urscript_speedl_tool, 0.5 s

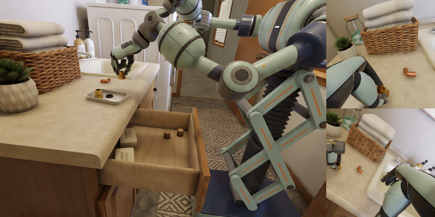R -42 45 818, 0 100 0, -100 0 10, 96, tips 15 -12 123, 21 106 124, 4 106 125, -13 107 122. L -152 159 656, -12 94 32, 94 1 33, 7, tips 15 -31 124, 15 -62 125, 7 -44 65, -10 -41 57. Camera 403, 3 42 91, 100 -7 0

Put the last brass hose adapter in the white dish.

speedl(in_tool([0.000, 0.000, 0.000, 0.00, 0.00, 0.00]), a=5) # right
rq_move(0) # right
set_thumb([0.000, 0.000, 0.000]) # right
set_index([0.000, 0.000, 0.000]) # right
set_middle([0.000, 0.000, 0.000]) # right
set_ring([0.000, 0.000, 0.000]) # right
speedl(in_tool([-0.190, -0.069, -0.062, 0.06, 0.01, -0.13]), a=5) # left
rq_move(255) # left
set_thumb([0.000, 0.000, 0.000]) # left
set_index([0.000, 0.000, 0.000]) # left
set_middle([0.000, -0.002, -0.003]) # left
set_ring([0.000, 0.000, 0.000]) # left
